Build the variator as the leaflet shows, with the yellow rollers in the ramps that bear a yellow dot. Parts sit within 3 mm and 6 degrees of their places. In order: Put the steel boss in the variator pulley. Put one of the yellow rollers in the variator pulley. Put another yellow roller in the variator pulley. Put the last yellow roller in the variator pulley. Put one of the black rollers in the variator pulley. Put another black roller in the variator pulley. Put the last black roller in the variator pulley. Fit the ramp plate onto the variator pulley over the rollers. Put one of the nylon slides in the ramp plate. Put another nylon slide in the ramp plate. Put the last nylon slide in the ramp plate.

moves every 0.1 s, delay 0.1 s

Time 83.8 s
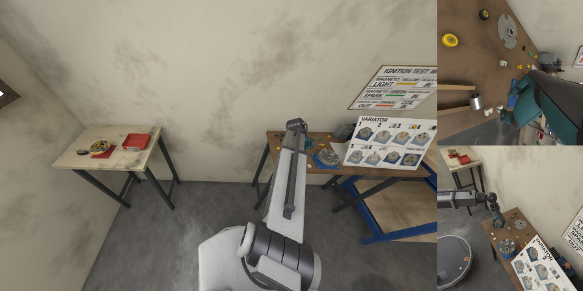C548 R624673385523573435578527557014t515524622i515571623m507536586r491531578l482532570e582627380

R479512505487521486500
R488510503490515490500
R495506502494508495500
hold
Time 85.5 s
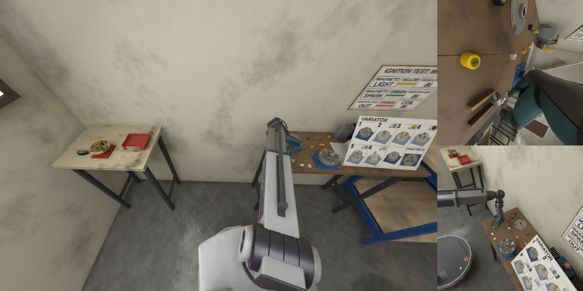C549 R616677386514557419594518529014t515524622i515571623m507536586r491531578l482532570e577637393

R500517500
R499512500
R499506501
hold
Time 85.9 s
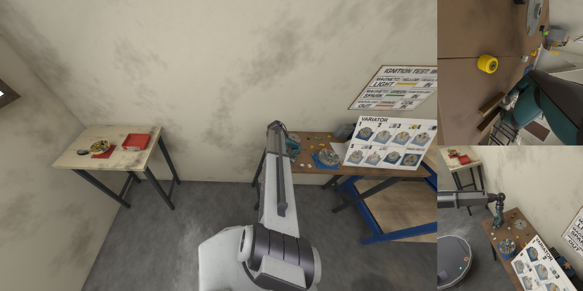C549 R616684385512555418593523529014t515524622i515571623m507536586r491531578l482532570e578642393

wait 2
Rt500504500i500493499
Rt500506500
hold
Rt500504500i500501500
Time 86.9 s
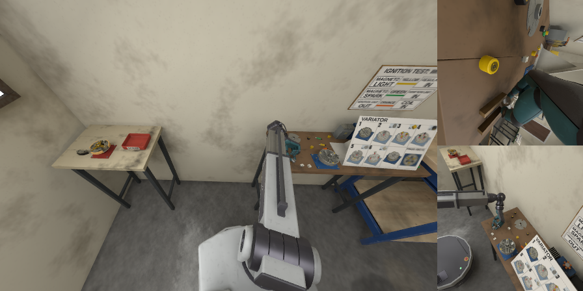C549 R616684385512555418593523529005t515530622i515566622m507536584r491531577l482532568e578642393

Rm500499496r500499496l501500497
Rr500499496
Ri500497500m500500497r500499496l501500498
R501494501504500502500
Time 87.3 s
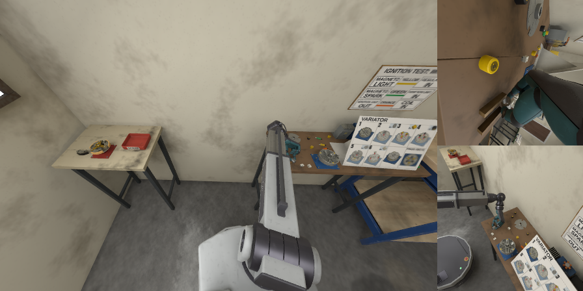C549 R616684385512555418593523530005t515529621i515565622m507534580r491530573l483531564e578642393

R503484502511499506500
R506479503519498511500t500503500r500500498
R510482503527497515500t500505500i500497500
R513489504532497517500t500500501i500501500m500502507r500502506l500501507
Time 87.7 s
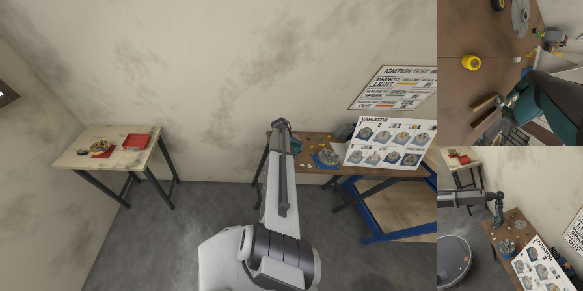C549 R618678387506572431589527537001t515532621i516562622m507534579r492529571l483531563e585627383

R511494503528498514500
R505498502515499507500m499502507r500502506
hold
hold
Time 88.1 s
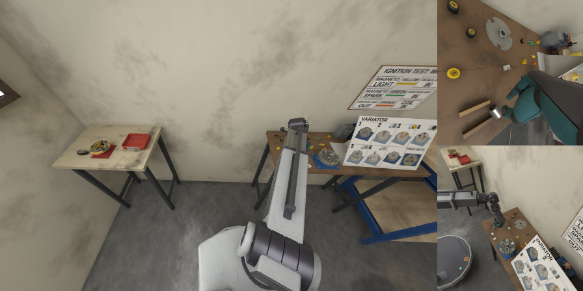C548 R621676389495590456583528548002t515532622i516563622m506536586r492531578l482532569e591622373

R493499499490500493500
R487498497480500486500t500496500i499504500
R486502498478501484500t500493500i499507501
R489506499481501486500
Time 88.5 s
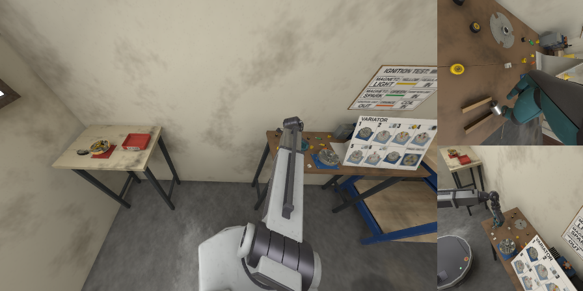C548 R618676387506581441587525543005t515530622i515565623m506536587r492532578l482532570e582626381

R494506500488500491500
Ri500501500
hold
hold
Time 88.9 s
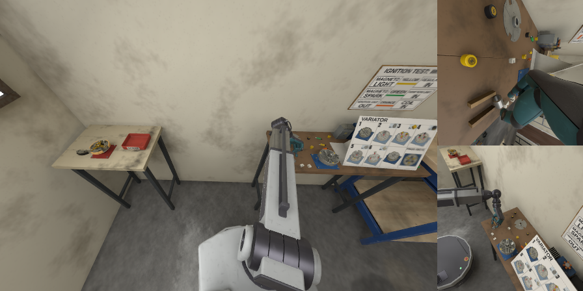C549 R616677386514571431590521539013t515525622i515570623m506536587r492532578l482532570e578631385

hold
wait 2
R500509499499501501500
R499517498498503502500
R500516499498502501500
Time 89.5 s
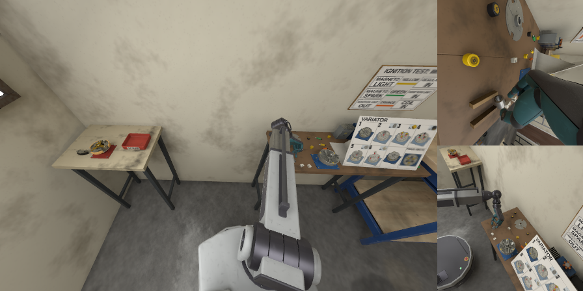C548 R616681386511570429590523537013t515525622i515569623m506536587r492532578l482532570e579634385

R500511500
R500506500
hold
hold
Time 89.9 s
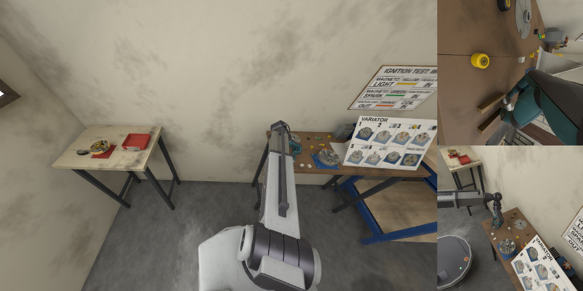C549 R616684385511569429590523537013t515525622i515569623m506536587r492532578l482532570e579636386

Rt500502500i500498500
Rt500505500i500495500
Rt500505500
Rt500505500i500496500
Rt501504499i501495499m501499499r500499498
Rt501507498i501492499m501498496r500499496l501499497
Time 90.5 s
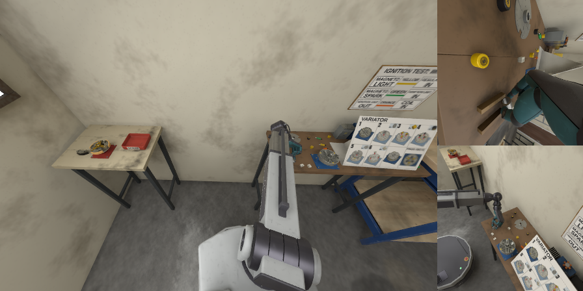C549 R616684385511569429590523537006t515529622i515566623m506536587r492532578l482532570e579636386

Rl501499496
Rm500498496r500499496
Rt500507498i501492499m500498496r500499496l501499496
Rm500498496r500499496l501499496
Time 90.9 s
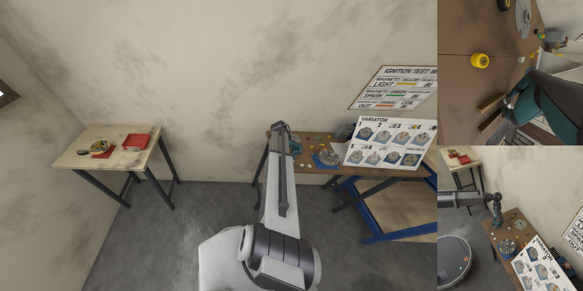C549 R616684385511569429590523537004t515530622i515564622m507534583r492531575l483531566e579636386

Rm500499496r500499496
R500500501t501507498m500499496r500499496l501500497
R504500502i501494499m500499496r500499496
R508500504
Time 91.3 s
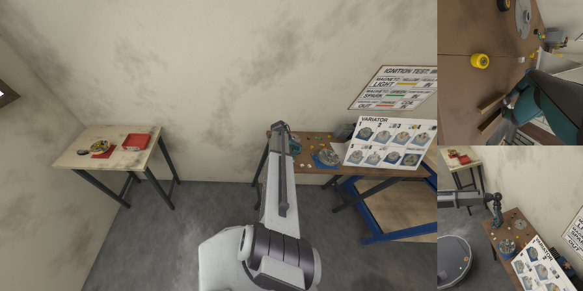C549 R616684386511569429590523537003t515530622i516563622m507533578r492529571l483530562e579636386

R512500506t501506498i501496499m500500498r500500497l500501499
R514500507t501505498m500501499l500501501
R515500507m500501500
R515500506t501506498i500496499m500501501
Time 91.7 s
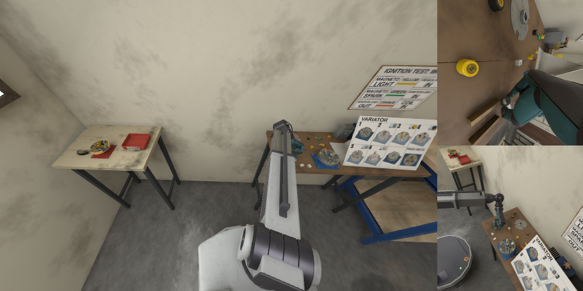C549 R621684388511569429590523536003t515530622i516563622m507532575r492529568l483531560e583636388

R513500505t501508498i500495499
R510500505m500500499r499500498l501500500
R506500503t501509498i501493499m500500498r499500497
Rt501508498
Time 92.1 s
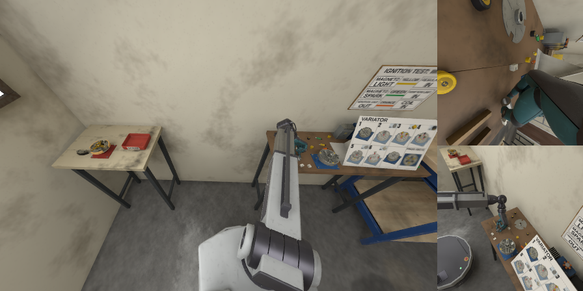C549 R626684390511569429590524536003t515530621i515564622m507533576r492529568l483531560e588636391

Rm500500498r500500497l501500500
R499500501
hold
hold
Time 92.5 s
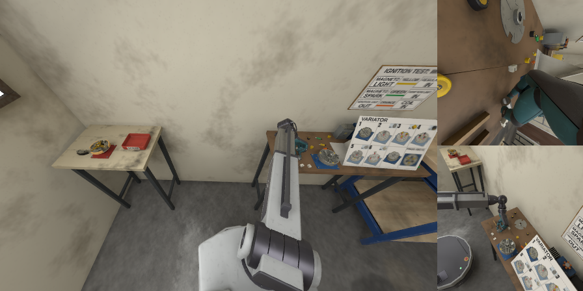C549 R627684390511569429590523537003t515530622i516563622m507533573r492529567l483531559e588636391

Rt501506499i501495499
Rt500502500i500498500r500500499l500500501
Rt500499500i500501500r500500501l500500501
Rr500500501l501500500
Ri500501500r500500499l501500500
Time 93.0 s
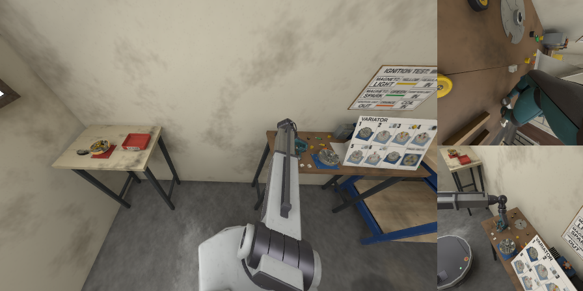C549 R627684390511569429590523537005t515529622i516564623m507533573r492529567l483531559e588636391

Rt500499499i500501500r500500499
Rt500497499i499503500
Rt500495500i499505501
Rt500497500m500500502r500500501l500500501
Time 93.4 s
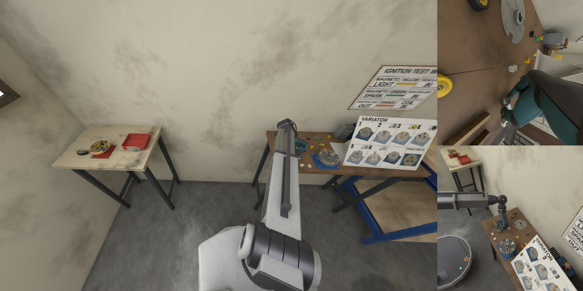C549 R627684390511569429590523537008t515527621i515566623m507533573r492529567l483531559e588636391

Ri500503500m500502504r499500503l500499504
Rm500502509l499501508
Rm500502506r499500503l499501506
Rm500501504r500501503l500501504
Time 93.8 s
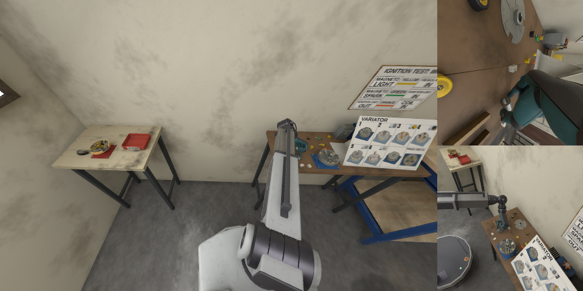C549 R627684390511569429590523537012t515525621i515570623m507535577r492529570l483530562e588636391

Rt500500501m499501503r500501503l500501502
Rr500501503l501501502
R500500500500500499500m500501503r500501503l500501502
R499500500503499494500r500501503l500501502
R498501499506497489500m500500502r500501503l500501502
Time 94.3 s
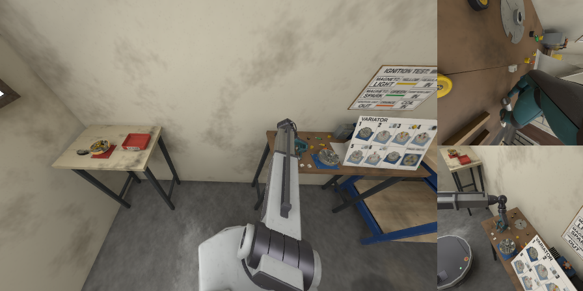C549 R627684390514570430591519537013t515525622i515570623m507536584r492531576l482532567e587637390

R497502498507496487500l500501503
R498502498506496488500m500500502
R499501499503498492500
R499500500501499497500
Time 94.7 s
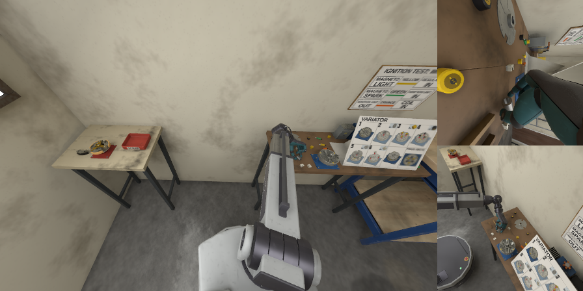C548 R627684389528572437590502543013t515525622i515570623m506536586r492531578l482533570e581640384

hold
hold
Rt500504500i500498500
Rt500506500i500496500
hold
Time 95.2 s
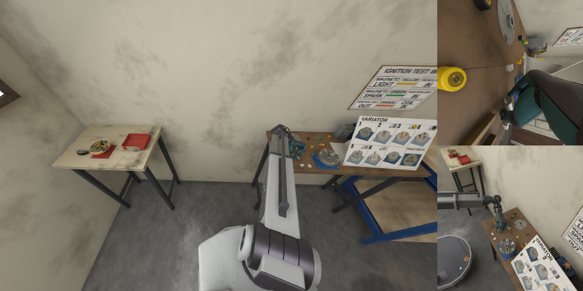C549 R627684389529572437590501543011t515526622i515569623m507536586r492531578l482533570e580641384

Rt500504500i500496500
Rt500503499
Rt501507497i501493499m500499497r500499497l501499498
Rt501508497i501493499m500498496r500499496l501499496
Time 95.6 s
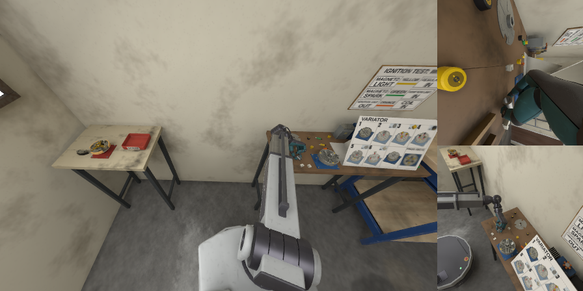C549 R627684389529572437590501543005t515531622i515566623m507536586r492531578l482533570e580641384

Rt500509498i501492499m500498496r500499496l502499496
Rt500508498m500498496r500499496l501499496
Rm500498496r500499496l501499496
Rm500499496r500499496l501499496
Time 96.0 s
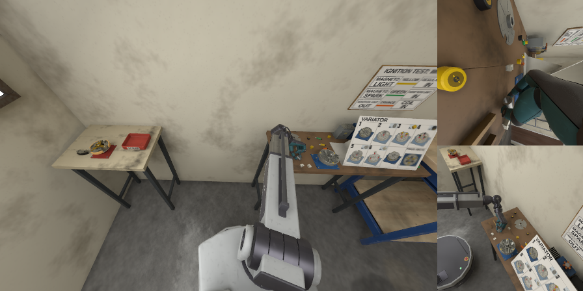C549 R627684389529572437590501543003t515531622i515565623m507534581r492530573l483531564e580641384

R500497500504499503500m500499496r500499496l501500496
R501493500511498508500m500499496r500499496
R501490499519496514500
R501491498526494518500m500500496r500500496l500500499
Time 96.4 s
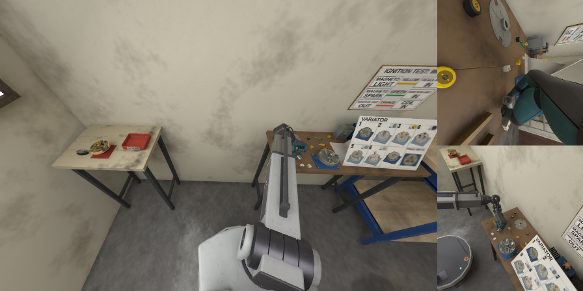C549 R627682390522584450589504546003t515531622i515565623m507532576r492529569l484531560e583634376

R501493497530493521500
R502496497532492522500
R502497498532492522500
R502498498532493522500
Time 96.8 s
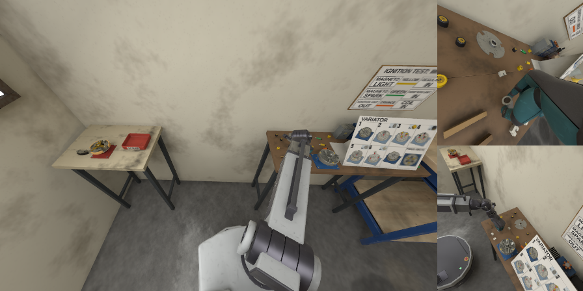C548 R626681390495600493580508559003t515531622i515565623m507533573r492529567l483531559e595627354

R503500498532493523500
R503502498532493523500
R503503499529493520500
R503504499524495517500
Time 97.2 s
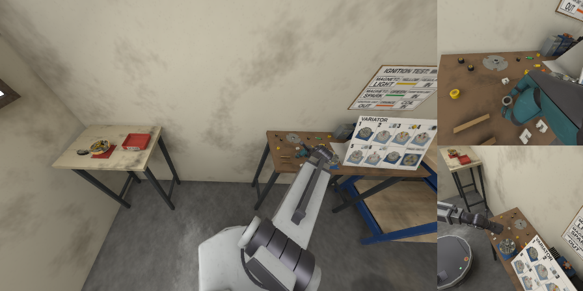C548 R626681391463587533571504570003t515531622i515565623m507533573r492529567l483531559e609634335

R502504500517497511500
R501504501508498505500
R500504501
R500502501500500501500
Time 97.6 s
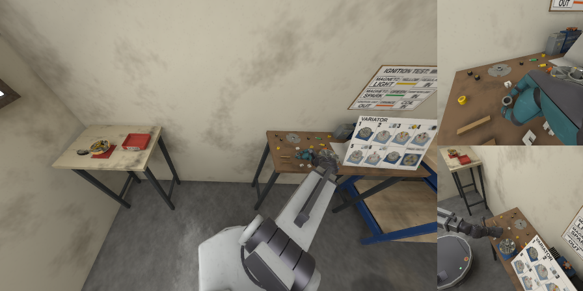C548 R626682391454577544569500573003t515531622i515565623m507533573r492529567l483531559e614641331

hold
hold
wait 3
R499501501
Rt502508498m500500499r500500497
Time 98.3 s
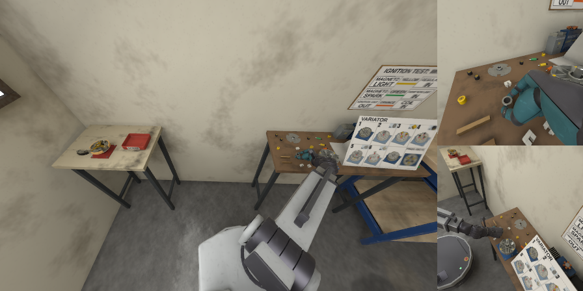C548 R626682391453576544569500572003t515531622i515565623m507533573r492529567l483531559e614641331

hold
hold
Rt500504499i500497500r500500499
Rt499500500i500501500m500500501r500500501
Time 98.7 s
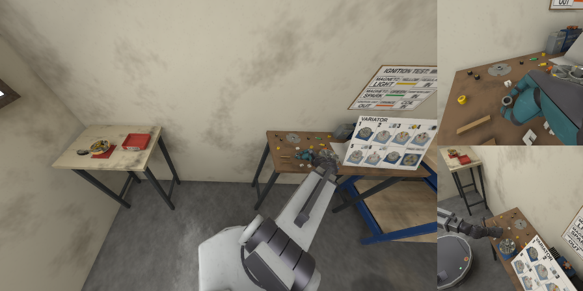C548 R626682391453576544569500572003t516530622i515564623m507533573r492529566l483531559e614641331

Rt499500500
Rt499500500i500501500
Rt500499499i500501500
Ri500502500
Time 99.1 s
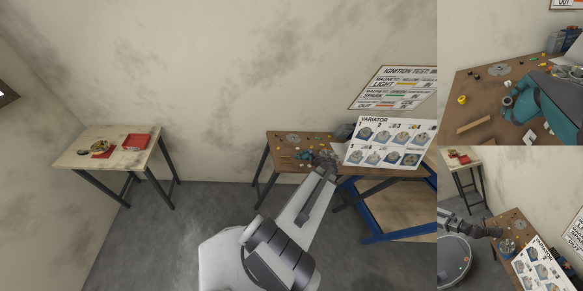C548 R626682391453576544569500572006t515528622i515567623m507533574r492529567l483531559e614641331

Rt500495499i499505500
Rt500495500i500506500m500501503r499500503l500500502
Ri500504500m500502509r499500505l500499506
Rm500502509r499500505l499501508
Rm500502505r500501503
